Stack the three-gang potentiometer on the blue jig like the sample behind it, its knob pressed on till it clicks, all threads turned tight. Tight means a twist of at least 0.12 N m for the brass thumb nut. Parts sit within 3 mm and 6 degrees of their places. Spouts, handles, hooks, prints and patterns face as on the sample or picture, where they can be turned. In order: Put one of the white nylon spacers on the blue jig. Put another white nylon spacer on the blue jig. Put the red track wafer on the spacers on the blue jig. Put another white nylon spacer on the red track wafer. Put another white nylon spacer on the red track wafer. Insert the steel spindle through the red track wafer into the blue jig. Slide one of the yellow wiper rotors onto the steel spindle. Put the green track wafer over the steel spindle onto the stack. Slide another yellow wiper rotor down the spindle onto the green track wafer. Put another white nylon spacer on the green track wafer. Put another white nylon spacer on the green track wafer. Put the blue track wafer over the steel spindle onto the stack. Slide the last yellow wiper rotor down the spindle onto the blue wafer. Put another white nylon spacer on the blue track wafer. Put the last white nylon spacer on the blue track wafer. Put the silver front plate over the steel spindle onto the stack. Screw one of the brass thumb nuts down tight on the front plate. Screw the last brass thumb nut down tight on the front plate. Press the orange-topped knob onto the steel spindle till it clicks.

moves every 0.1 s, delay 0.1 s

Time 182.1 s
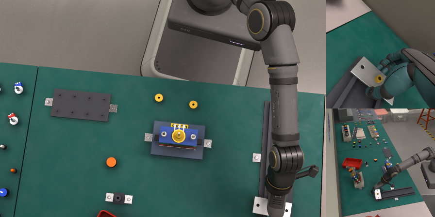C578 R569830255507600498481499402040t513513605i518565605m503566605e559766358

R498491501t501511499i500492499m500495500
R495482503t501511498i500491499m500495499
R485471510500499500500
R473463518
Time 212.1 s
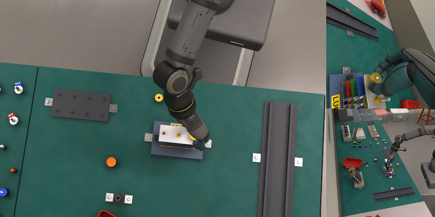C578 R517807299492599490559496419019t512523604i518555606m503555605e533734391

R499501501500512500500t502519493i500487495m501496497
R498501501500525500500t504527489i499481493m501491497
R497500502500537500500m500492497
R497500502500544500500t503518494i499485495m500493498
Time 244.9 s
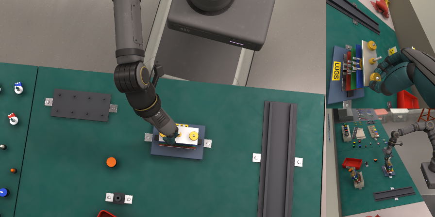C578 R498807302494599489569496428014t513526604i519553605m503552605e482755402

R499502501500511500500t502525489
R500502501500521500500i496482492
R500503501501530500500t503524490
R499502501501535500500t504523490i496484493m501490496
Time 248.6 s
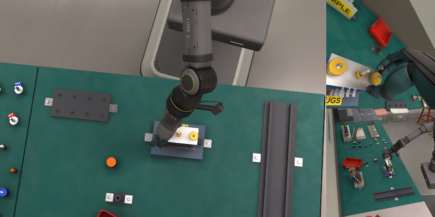C578 R499807301488599504447497415036t513516604i517565605m503563605e516735397

R498498501499456500500
R498498502499456500500
R498498501499456500500
R498499501499456500500
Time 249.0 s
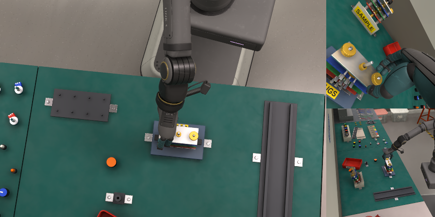C578 R499807301487599498495497400033t513516604i517562605m503562605e499741405

R497501501500456500500
R497501501500456500500
R498501501500457500500
R499501501500468499500
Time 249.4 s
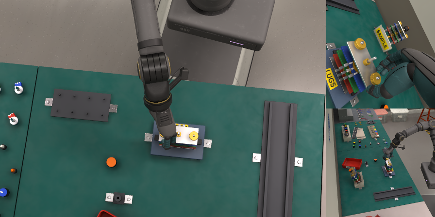C578 R499807302490599492539497408033t513516604i517562605m503562605e480757405

hold
R500501500500491500500
hold
hold
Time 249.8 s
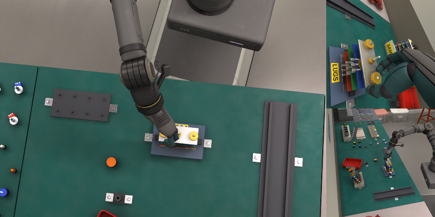C578 R498807302492599490559496419033t513516604i517562605m503562605e476763404

R499500500500500500500
Rt500502500i500498500m500498500
Rt500508500i500493500m500492500
R500500499500501500500t500511500i500489500m500489500
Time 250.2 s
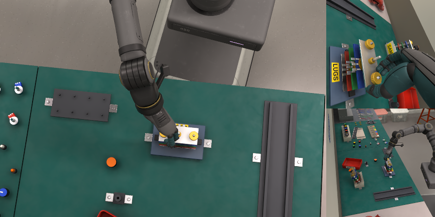C578 R498807302492599490559496419029t513518604i517560605m503560605e476763404

Rt500502500i500499500m500499500
R500500499500503500500t501510497i500494498m500498499
R500501500500512500500t503520493i500488496m500495498
R499502501500522500500t504527489i500483494m500492497
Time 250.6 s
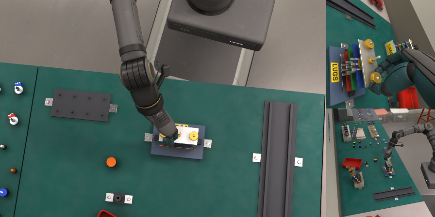C578 R498807302492599490557497418018t511524604i518555605m503555605e477762404

R500501501500532500500t504523491i499486495m500494497
R499501502500537500500t504519493e541454509
R499501502500540500500t505515495i498489497m501495498
R498500502500541500500t506518493i499487496m501493498
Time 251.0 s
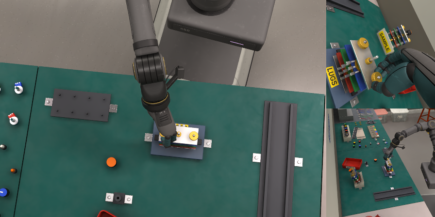C578 R499807302489599494526497404015t509527603i518555604m503555604e487749407

R498499502500541500500t507521492i499485495m501492497
R499499503500541500500t507521491i499483494m500491496
R499500502500541500500m500490496
R499500502500541500500
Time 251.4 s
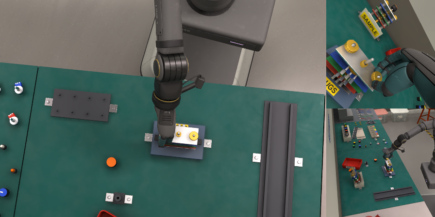C578 R499807302488599498485497401014t510529603i520555605m503556605e507737404

R500500502501542500500t507519492i497483493
R500500502501542500500
R500500502500542501500
R499501502500540502500
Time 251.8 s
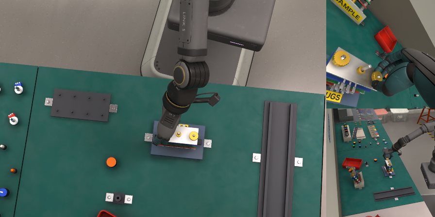C578 R499807302489599504446497416015t510529603i518556605m503557605e518734398

R499501503500530502500
R499501503500519501500
hold
hold
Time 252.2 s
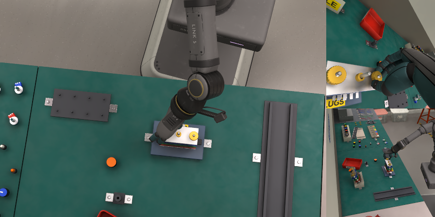C578 R499807302489599505427496432015t511529603i518557605m503556605e516736393

Rt507519492i499481493
hold
Rt506515494i499485495m501492497
R499500500t501505499i498495499m500498500
R499499497t499500500i499501500m500501500
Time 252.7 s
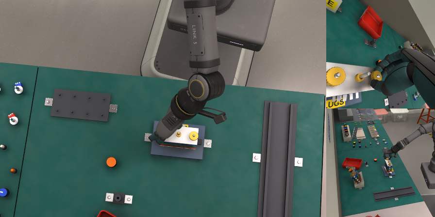C578 R499807302489599506426496433015t512528603i520557605m503556605e516736393

R498499496501500500500t499499500i499501500m500501500
R498499497501499500500t500499500i499502500m500502500
Rt501499500i499503500m500503500
R500500499501496500500t501494500i500505500m500505500
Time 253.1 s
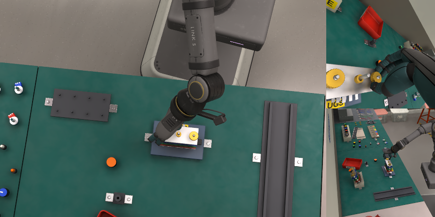C578 R499807301489599506426496432022t510524604i518559605m503558605e515737392

R500500499500486500500t502492500i500504500
R500500500500473500500t503491500i500501500
R500499501500462500500t502495500
R500499502500456500500i499500500
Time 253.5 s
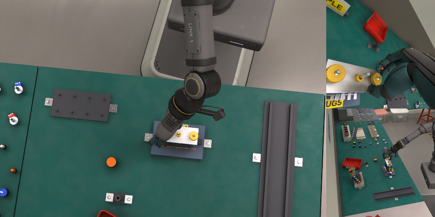C578 R499807301488599504442497419033t513516604i518562605m503562605e516735396

R499499502500453500500t500500501
R499498502500452500500
R498498501499451500500
R498498501499451500500
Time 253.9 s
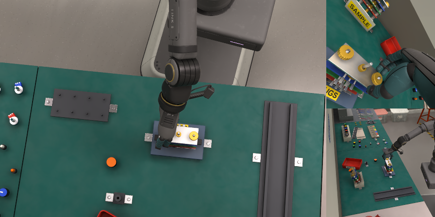C578 R499807301487599500480498402034t513516604i517562605m503562605e511736401

R497499501499451500500
R497500501499454500500
R498501501499465500500
hold
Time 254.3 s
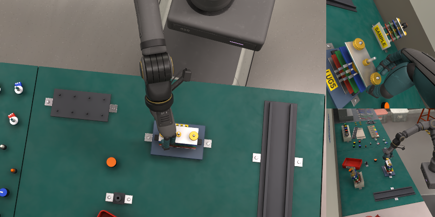C578 R499807301489599493529497404033t513516605i517562605m503562605e488748406

hold
hold
hold
hold
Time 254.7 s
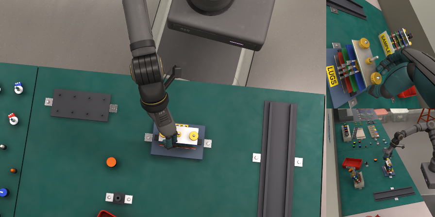C578 R499807302490599491541496409033t513516605i517562605m503562605e481756406

Rt500503500i500499500m500498500
R499500499501501500500t500509500i500493500m500492500
Rt500511500i500489500m500489500
R500500499500503500500t500501499i501494500m500495500
R500501500500511500500t500508497i500500499m500502499
R499502501500522500500t501519494i500495497m500500498
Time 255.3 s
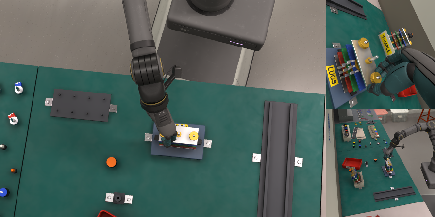C578 R498807301490599492540497408025t513518605i518556605m503555605e482754406

R499501502500532500500t503529490i499488495m500496497
R500500502500538500500t504529489i499486495
R500499502500540500500t506530489i499484495m501492498
R499499502500541500500t505522491i499483495m501490497
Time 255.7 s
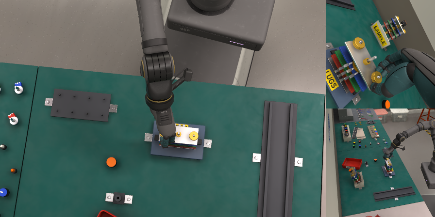C578 R499807302488599496511497401015t510528602i518556604m503557604e497742406

R498499502500541500500e570471485
R499499501500541500500m500488496
R499500502500541500500
R498501502500540501500
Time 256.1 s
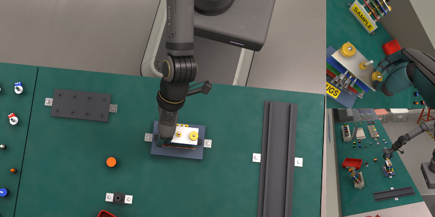C578 R499807302488599501470497405014t508530602i519555605m504558605e516734401

R498501502500530501500
R497501503500519501500t510520492
hold
hold
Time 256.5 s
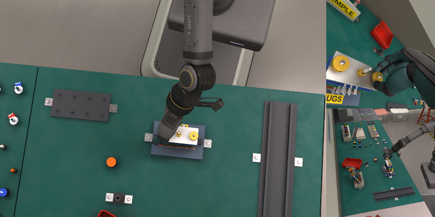C578 R500807302488599503444496417014t507530602i519555605m503558605e518734397

hold
hold
R497500500t508515494i498487495m500491496
R497499497t503505499i499496499m500497499
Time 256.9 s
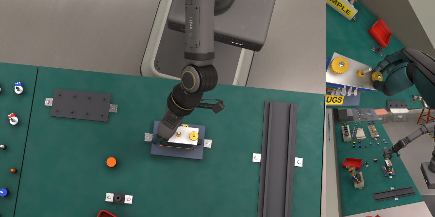C578 R500807302488599503442496418014t508530602i519555605m503558605e519734397

Rt500499500i500501500m500501500
R497499498501500500500i500502500m500502500
Rt501500499i500503500m500503500
R499500499500497500500t501500499i500503500m500503500
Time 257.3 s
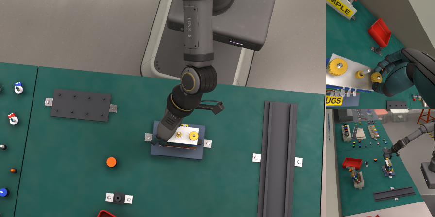C578 R499807301488599504442496419019t507526603i520556605m503559605e517735396

R499500499500485500500t502495500i500506500m500506500
R500499500500472500500t504492501i499505501m500503501
R499499501501460500500t506491501i499503500m500501500
R499499502500453500500t504494501i499501500m500499500
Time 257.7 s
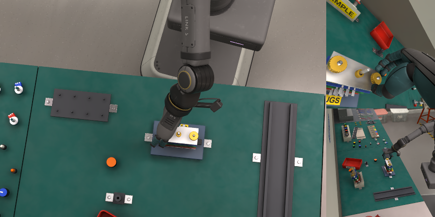C578 R499807301488599503455497411030t509520603i519562605m503563605e516735399

R498498501499451500500t502498501i499500500
R498498501499450500500
R498498501499450500500
R498500501499452500500
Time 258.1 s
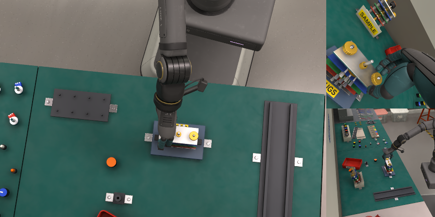C578 R499807301488599497504497400033t512516604i518562605m503562605e495743405

R498501501499463500500
hold
hold
hold
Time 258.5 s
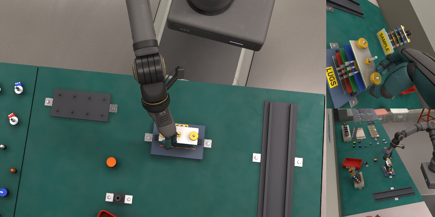C578 R499807301490599492540496408033t512516605i518562605m503562605e482755406

hold
hold
Rt501503500i500498500m500497500
R500500500500501500500t501509500i500492500m500492500
Ri500491500m500491500
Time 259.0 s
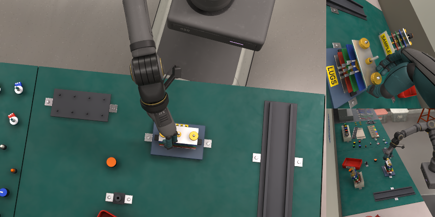C578 R499807302490599492541497409029t513518605i518560605m503560605e482755406

R500500500500503500500t501507498i500497499m500500499
R499501500500512500500t502518494i499493497m500499498
R499501501500522500500t503528489i499487495m500496497
R499501501500532500500t503529489i499486495e543461502
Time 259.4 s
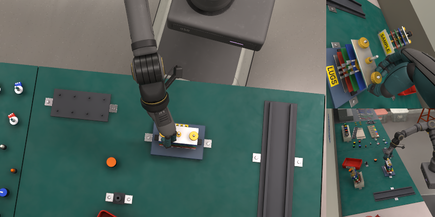C578 R498807302490599493536497407024t512520604i518557605m503557604e483754406

R500500501500537500500
R499500502500540500500t505524490i499483495m501491498
R499499502500541500500t504521491i499482494
R499499502500541500500t505521492m501490497
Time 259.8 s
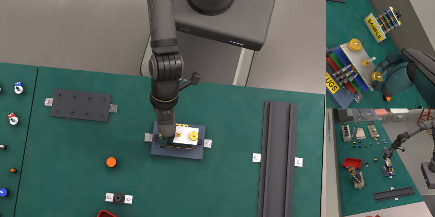C578 R499807302488599497495497400015t509529602i518556605m504558605e502739405

R498500502500541500500
R498500502500541500500
R498500502500540500500t510520491i498484494m500488495
R497500502500531501500
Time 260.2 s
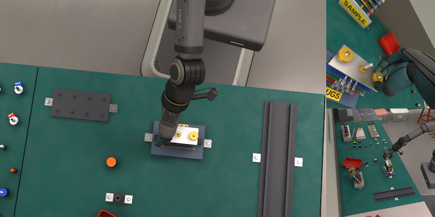C578 R500807302488599502456497410014t506530602i519555604m504559605e518734399

R497501503500520501500
Rt512520491
hold
hold
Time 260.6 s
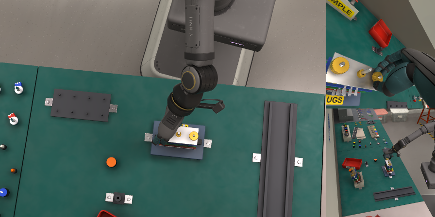C578 R500807301488599503443496418014t507530602i519555604m504558605e518734397

hold
R496499501501501500500t509516494i499487496m500491497
R496499498t503505499i499496499m500497499
R496499497501500500500t500499500i500501500m500501500
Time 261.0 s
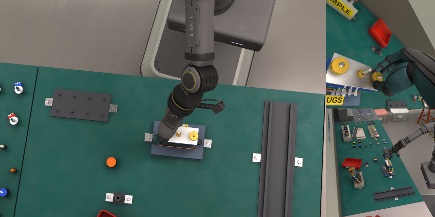C578 R500807302488599504442496418015t508529602i519555605m504558605e518734397

Rt500499500m500502500
Rt500500499i500503500m500503500
R499500499500497500500t501500499i500503500m500503500
R499499500500488500500t502495500i500506500m500505500
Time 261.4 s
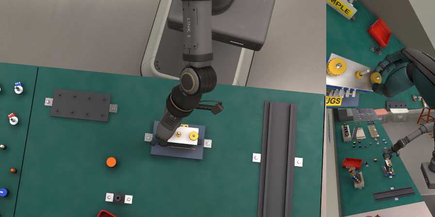C578 R499807301488599504442496418021t507525603i519557605m504560605e517735396

R500499501500478500500t504492501i499505501m500503501
R499499501501468500500t506491502i499503501m500501501
R499500501501463500500t504495501
R499499501500461500500
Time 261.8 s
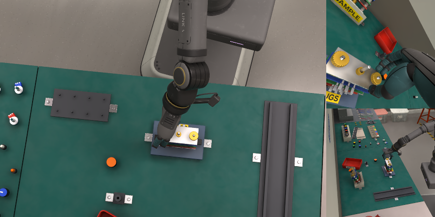C578 R499807301487599502466497406033t512517604i518562605m504563606e515735400

R499499501499460500500
R499498501499460500500
R498499501499460500500
R498500501499460500500
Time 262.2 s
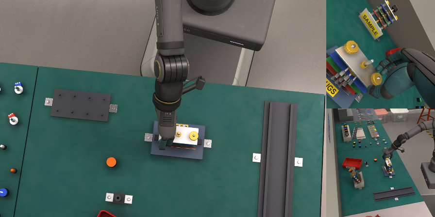C578 R499807301488599497501497400033t512516604i518562606m504563606e503739404

R498501501500461499500
R498501501500471499500
R499500500500482500500
hold
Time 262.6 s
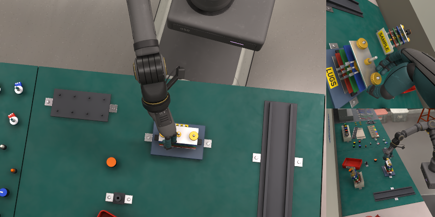C578 R499807301490599492537497407033t512516604i518562606m504563606e484752406

R500500500
hold
hold
Rt501502501i500496500m500497500
R500500499500501500500t501508501i500491500m500491500
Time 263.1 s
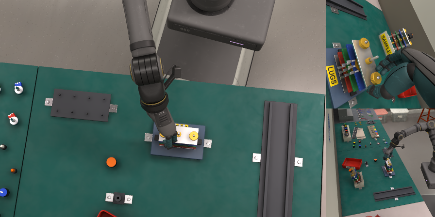C578 R498807302490599492541497409032t512517604i518561606m504562606e482755406

Rt500507500i500493500m500493500
R500500500500503500500t501509498i499495499m500497499
R500501500500512500500t502519494i499490496m500497497
R499501501500522500500t503529489i499484493m500494496
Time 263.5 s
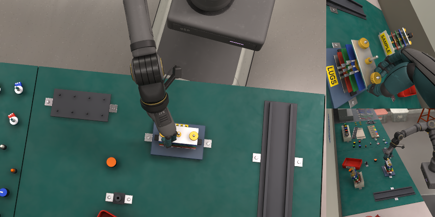C578 R498807302490599492538497408024t512519605i518556605m504556605e483754406

R500501502500532500500t503530489i499483494m500493497
R500500502500537500500t505531488i499482493m500492497
R499500503500540500500t504524490i499482493m500491497
R499499503500541500500t505522491m500490497
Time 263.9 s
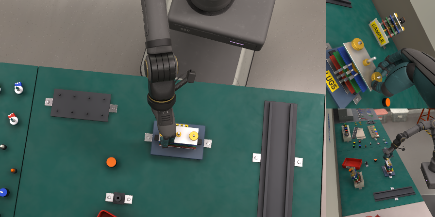C578 R499807302488599496511497401015t510528603i518555605m504556604e493744406

R498499502500541500500
R498499502500541500500t508521491m500488496
R498500502500542500500
R498500502500540500500
